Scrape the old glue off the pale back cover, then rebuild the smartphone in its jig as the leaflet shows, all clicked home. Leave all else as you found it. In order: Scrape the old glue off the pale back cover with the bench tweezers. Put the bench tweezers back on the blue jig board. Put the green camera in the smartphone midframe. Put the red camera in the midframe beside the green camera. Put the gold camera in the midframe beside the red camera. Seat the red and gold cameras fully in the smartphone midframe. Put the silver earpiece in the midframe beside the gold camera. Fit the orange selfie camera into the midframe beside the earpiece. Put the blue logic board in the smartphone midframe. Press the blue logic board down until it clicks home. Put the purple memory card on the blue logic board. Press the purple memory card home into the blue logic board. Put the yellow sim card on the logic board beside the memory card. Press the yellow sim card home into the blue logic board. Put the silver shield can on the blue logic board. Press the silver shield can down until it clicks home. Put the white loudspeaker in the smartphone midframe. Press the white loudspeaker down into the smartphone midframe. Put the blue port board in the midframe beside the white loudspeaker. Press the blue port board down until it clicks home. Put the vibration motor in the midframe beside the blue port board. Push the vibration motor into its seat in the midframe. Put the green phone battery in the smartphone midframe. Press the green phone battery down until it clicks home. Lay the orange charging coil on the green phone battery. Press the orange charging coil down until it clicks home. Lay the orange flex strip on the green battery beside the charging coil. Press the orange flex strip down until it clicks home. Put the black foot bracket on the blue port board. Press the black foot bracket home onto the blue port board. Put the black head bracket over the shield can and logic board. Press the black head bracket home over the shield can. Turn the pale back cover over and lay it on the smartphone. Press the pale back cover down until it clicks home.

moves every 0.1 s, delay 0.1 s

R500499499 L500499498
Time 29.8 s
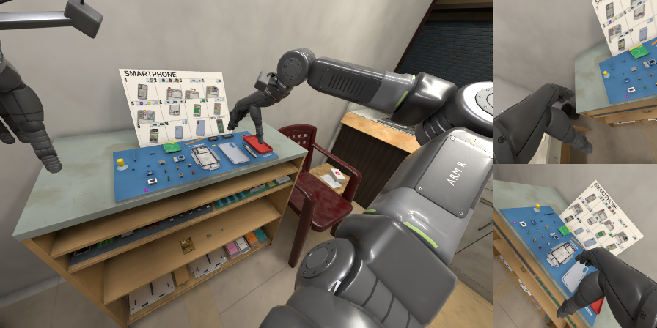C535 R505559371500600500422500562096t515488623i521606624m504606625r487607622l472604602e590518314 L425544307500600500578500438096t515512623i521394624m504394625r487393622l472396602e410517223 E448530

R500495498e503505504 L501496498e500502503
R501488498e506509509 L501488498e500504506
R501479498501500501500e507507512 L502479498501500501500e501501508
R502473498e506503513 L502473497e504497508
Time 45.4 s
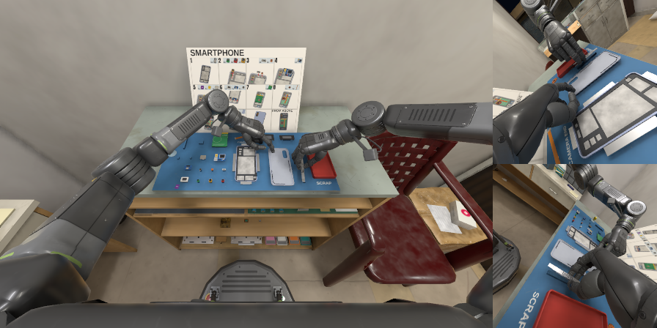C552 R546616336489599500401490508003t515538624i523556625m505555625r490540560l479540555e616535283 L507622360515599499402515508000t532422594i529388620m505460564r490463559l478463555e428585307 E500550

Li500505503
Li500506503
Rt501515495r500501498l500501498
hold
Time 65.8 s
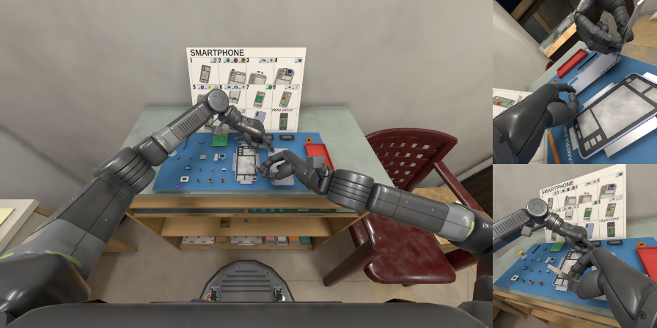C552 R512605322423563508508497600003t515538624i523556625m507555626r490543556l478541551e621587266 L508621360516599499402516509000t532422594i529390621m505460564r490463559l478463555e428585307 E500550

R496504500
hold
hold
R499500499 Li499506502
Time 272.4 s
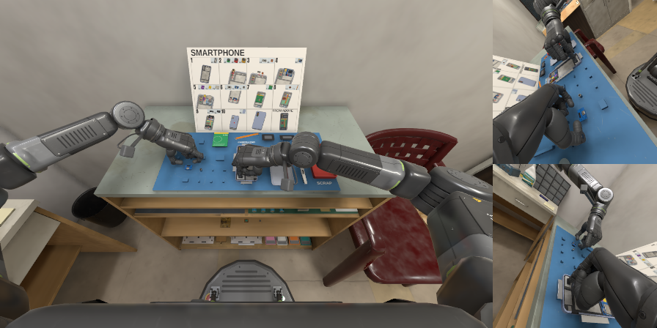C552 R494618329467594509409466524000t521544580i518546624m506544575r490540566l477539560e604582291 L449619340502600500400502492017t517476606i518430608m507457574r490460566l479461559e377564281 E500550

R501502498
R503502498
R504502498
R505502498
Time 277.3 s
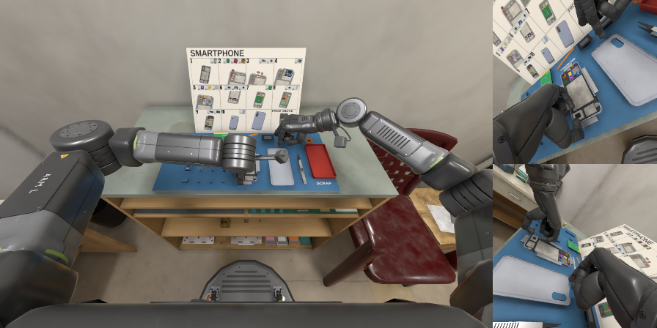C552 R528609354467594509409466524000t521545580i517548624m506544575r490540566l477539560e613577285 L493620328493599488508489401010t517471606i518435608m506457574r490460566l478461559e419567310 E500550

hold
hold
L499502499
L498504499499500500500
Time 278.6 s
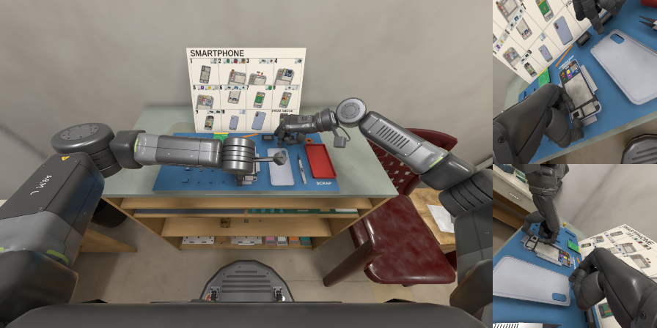C552 R528609354467594509409466524000t521545580i517548624m506544575r490540566l477539560e613577285 L492623328493599487508488401008t517470607i518436608m506457574r490460566l478461559e418568310 E500550

Lt501499498i501503498m500500498r500499498l501500498
Lm500500497r500500497
Lt500497499i500503499m500500497r500500497l501500497
Lm500500497r500500497
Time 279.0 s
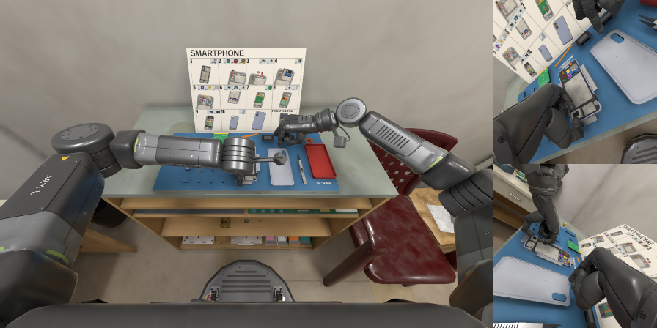C552 R528609354467594509409466524000t521545580i517548624m506544575r490540566l477539560e613577285 L492623328493599487508488401006t518469606i518439606m506457572r490460564l479461558e418568310 E500550

Lm500500497l500500498
Li500501500m500500497r500499498l500499498
L499499499t500497499m500499498r500499498
hold
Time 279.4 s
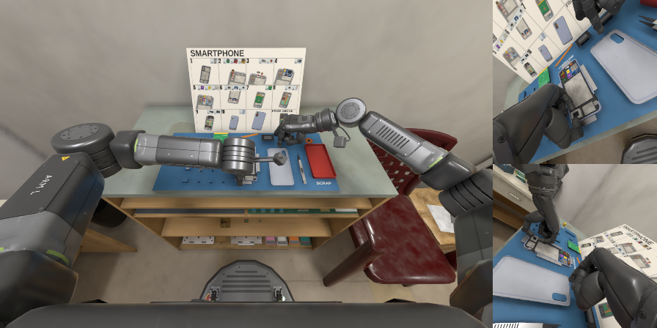C552 R528609354467594509409466524000t521545580i517548624m506544575r490540566l477539560e613577285 L492623328493599487508488401005t517468606i518439607m506457568r490459561l479460555e418568310 E500550

L500499500
hold
L501500500
hold
Lt501498499
hold
L499500500
Lt500499500i500501500
Lt500501500i500499500
hold
Lt500502500i500498500
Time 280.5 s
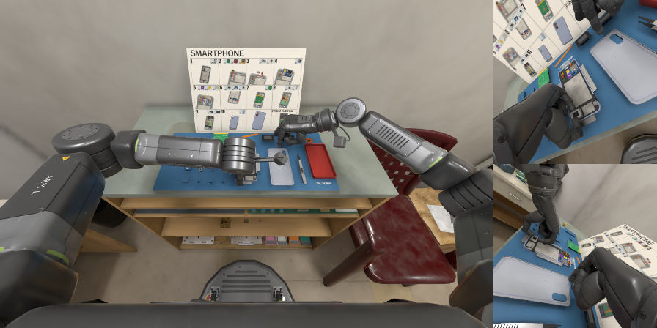C552 R528609354467594509409466524000t521545580i517548624m506544575r490540566l477539560e613577285 L493623328493599487508488401006t517469607i518439607m506456568r490459560l479460555e419569310 E500550

Lt500502500i500498500
hold
L499499499
hold
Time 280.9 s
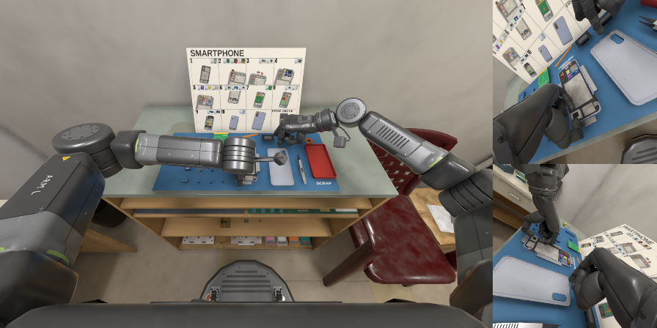C552 R528609354467594509409466524000t521545580i517548624m506544575r490540566l477539560e613577285 L493623328493599487508488401009t516471606i518437607m506456568r490459560l479460555e419569310 E500550

L499493499
L499487499
L499486499m500500502r500500502l500500501
Lt501500500i500499501m500501504r500501503l500500502
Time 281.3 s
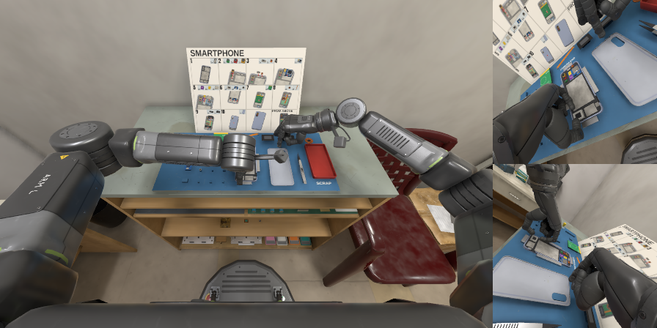C552 R528609354467594509409466524000t521545580i517548624m506544575r490540566l477539560e613577285 L493620328493599487508488401009t516471606i518437607m506456568r490459560l479460555e419568310 E500550

Lm500501505r500501505
Lm500500504r500501503l500500502
Li499499500r500500502l500500502
Lm500500502r500500502
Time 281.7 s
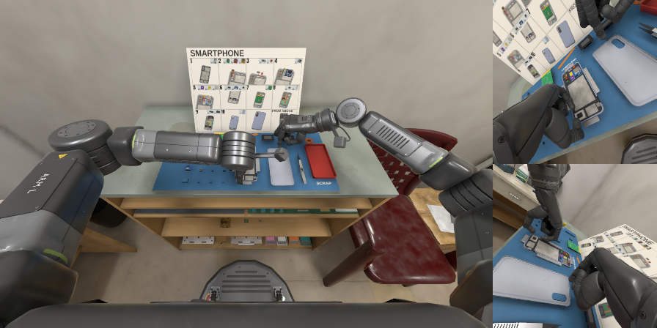C552 R528609354467594509409466524000t521545580i517548624m506544575r490540566l477539560e613577285 L493619328493599487508488401010t517471606i518436608m506456573r490460565l478460557e419567310 E500550

Lm500500501
Ll500501501
hold
Lt500498500l501501501
L499501499t500497499i500503499m500500499r500500499l501500500
L499503499t500497500i500503500m500500501r499500500l501500501
L499504499t500499499i500502499m500500499r500500499l500500499
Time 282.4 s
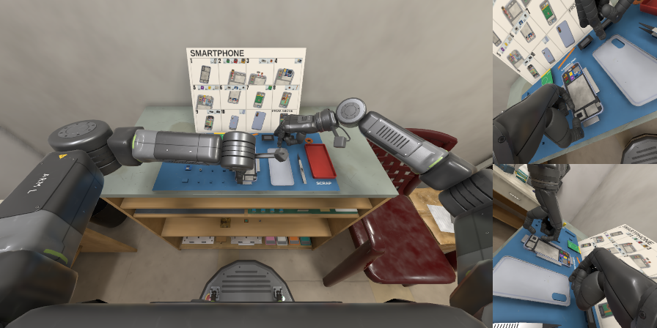C552 R528609354467594509409466524000t521545580i517548624m506544575r490540566l477539560e613577285 L493619328493599487508488401008t517469606i518436607m506457574r490460566l479461559e419567310 E500550

L499503499t500502500i500500501m500500501r500499500l500500501
L499502499t500501500i500501500
Lt500499500i500503500m500500498r500500498l500500499
L499501499t500500501i500501500m500500499r500500499l500500499
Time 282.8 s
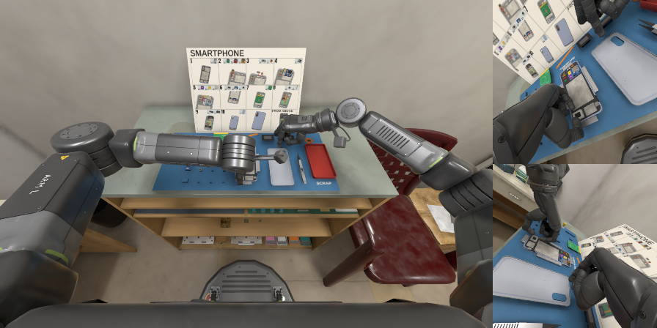C552 R528609354467594509409466524000t521545580i517548624m506544575r490540566l477539560e613577285 L493621328493599487508488401007t517469606i518437608m506457574r490459566l479461560e419568310 E500550

L499502499t500499500m500500501r500500501l500501500
L499504499m500500502l500500501
L499503500r500500501
hold
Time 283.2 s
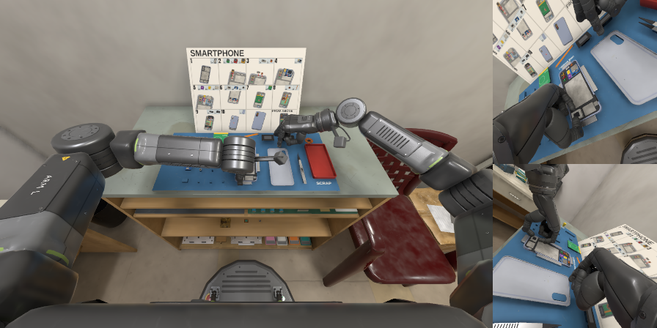C552 R528609354467594509409466524000t521545580i517548624m506544575r490540566l477539560e613577285 L493622328493599487508488401006t517468606i518438608m506457574r490460566l479461559e419569310 E500550

hold
Lt500499500i500501500
Lt500495500i500505500
hold
Li500505500
Li500505500
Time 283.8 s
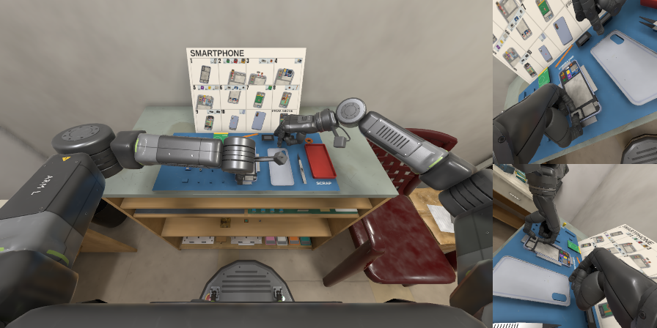C552 R528609354467594509409466524000t521545580i517548624m506544575r490540566l477539560e613577285 L493623328493599487508488401000t517465606i518442608m506457574r490460566l478461560e419569310 E500550

Li500500501
Lt500499500i500499500
L499500498t500498500
Lt500497501
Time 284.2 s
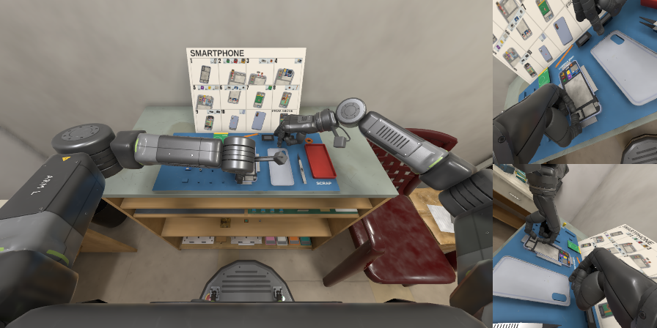C552 R528609354467594509409466524000t521545580i517548624m506544575r490540566l477539560e613577285 L493622328493599487508488401000t517463606i518443608m506457574r490460566l478461560e419569310 E500550

Lt500496500
hold
Lt500497500
Lt500501500i500502499m500500499
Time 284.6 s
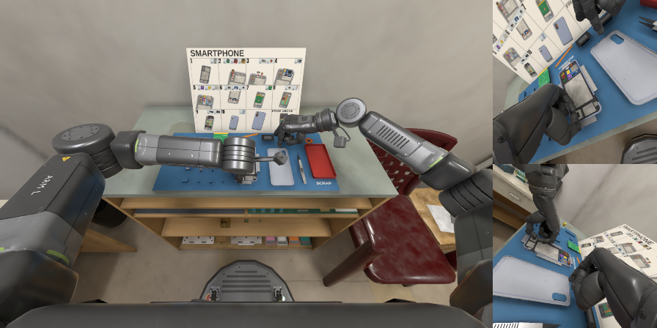C552 R528609354467594509409466524000t521545580i517548624m506544575r490540566l477539560e613577285 L493622328493599487508488401000t517459606i518442608m506457574r490460566l478461560e418569310 E500550

Lt500500499i500503498m500500497r500500497l500500498
Ll501500497
Lm500500497
Li500503499m500500497r500500497l501499498
Lm500500497l500499498
Lm500500497
Lr499499498l500500498
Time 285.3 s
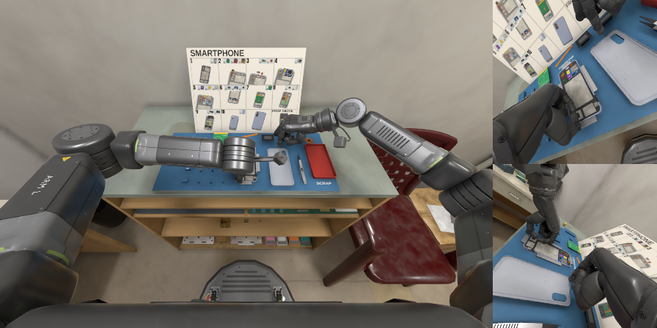C552 R528609354467594509409466524000t521545580i517548624m506544575r490540566l477539560e613577285 L493623328493599487508488401000t517459605i519443607m507456569r490460562l479460556e418569309 E500550

Li500502499l500500499
Lt500502501i500500499m500500502r500500501l500500501
L499498498t500506501i499498500m500501503
L499496498t500513502i499491501m500502504
L499492499501501500500t500513502i499490501m500501503r500500502l500500502
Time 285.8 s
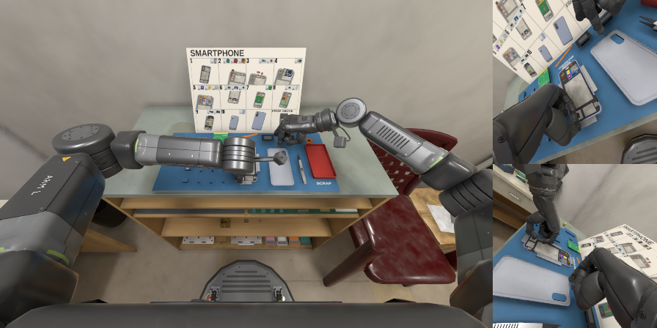C552 R528609354467594509409466524000t521545580i517548624m506544575r490540566l477539560e613577285 L493623328493599487508488401000t517460605i518443607m507457569r490459561l478460555e418569309 E500550

L500486500501503500500
L501484500502508501500t500503500i500498500m500498503r500500502
L501488499503517502500r500500502l500500502
L500495498505524504500r500500502e489489498
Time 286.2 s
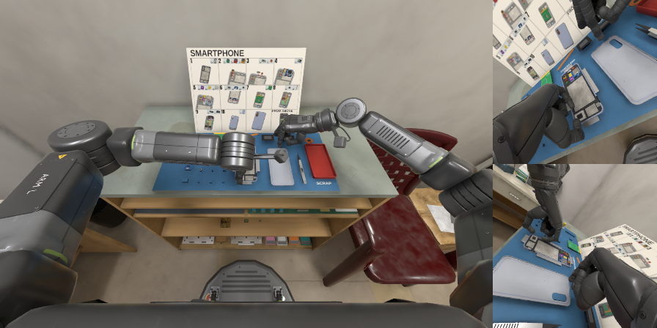C552 R528609354467594509409466524000t521545580i517548624m506544575r490540566l477539560e613577285 L493618328492599489503489401012t517472607i518433608m507458573r490459563l478460557e418566310 E500550

L500498498506528504500r500500502e486488497
L501499499506529504500l501501501
L501499499506529504500
L500499498506529504500
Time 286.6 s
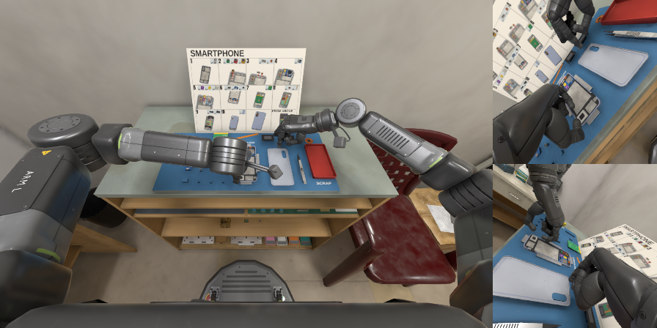C552 R528609354467594509409466524000t521545580i517548624m506544575r490540566l477539560e613577285 L493617329484599501468495405012t517472607i518434608m507456574r490459566l478460559e413562309 E500550

L500499498506530504500
L500499498505530504500e482490493
L500499498505529504500
L499500498506529504500
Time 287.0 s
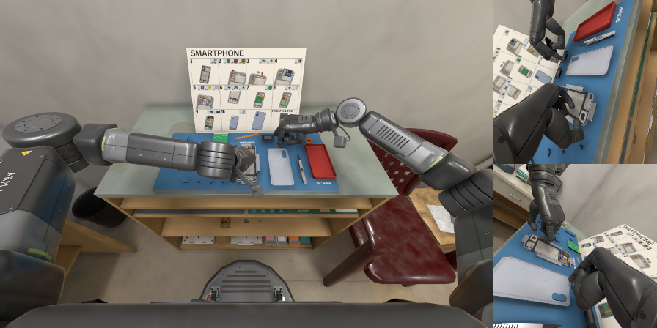C552 R528609354467594509409466524000t521545580i517548624m506544575r490540566l477539560e613577285 L494617329481597515434499425012t517472607i518434608m507456575r490460566l479461559e407560307 E500550

L499500499506529504500
L500499499506529503500e486488493
L499499499505529504500
L499500498505529504500
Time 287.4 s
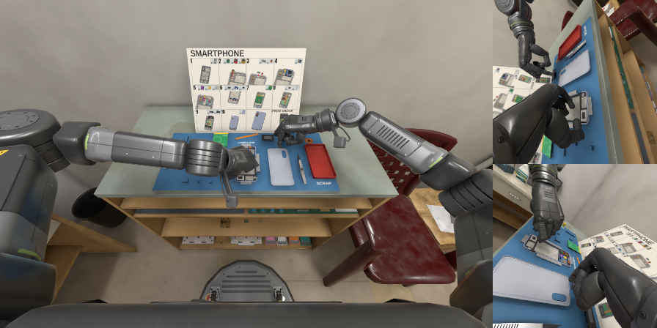C552 R528609354467594509409466524000t521545580i517548624m506544575r490540566l477539560e613577285 L494617329485594530410499457012t517472607i518434608m507456575r490460566l479461559e402556304 E500550

L499500498505528504500
L499501499505524503500
L499503500503516502500
L500506500502508501500
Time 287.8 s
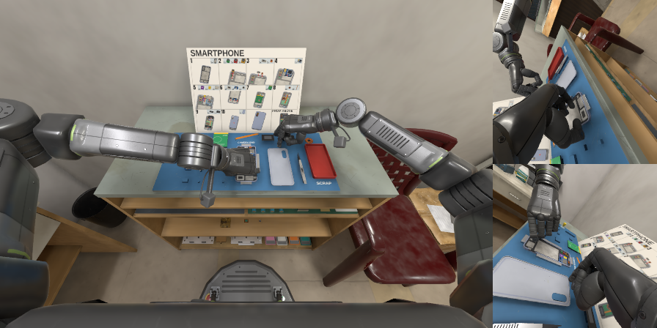C552 R528609354467594509409466524000t521545580i517548624m506544575r490540566l477539560e613577285 L494618329493591541400496493012t517472607i518434608m507456575r490460566l479461559e399550302 E500550

hold
L500502499500501500500
hold
hold
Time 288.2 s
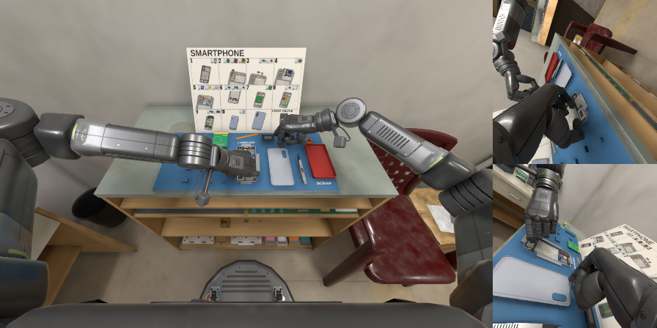C552 R528609354467594509409466524000t521545580i517548624m506544575r490540566l477539560e613577285 L494619330495590542400495500012t517472607i518434608m507456575r490460566l479461559e399550302 E500550

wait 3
L499501498
L499504498
L499506498
L499505499
